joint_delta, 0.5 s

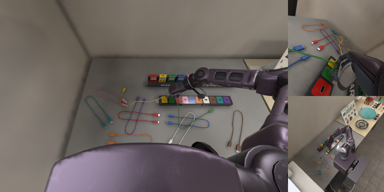R joints 77 55 -117 96 128 -35 -80, 400 -159 850, -4 5 -100, 1 100 5, 0, tips 15 30 89, 18 45 90, 6 37 54, -9 34 48, -18 34 43. Torso joints 730. Base. Head 0 63. Camera 113 -2 1431, 45 0 -89, 0 -100 0

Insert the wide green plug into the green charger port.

R519501478509510505497513t500490502i496513501m500500508r500500504l500499506 B500500500 E501500
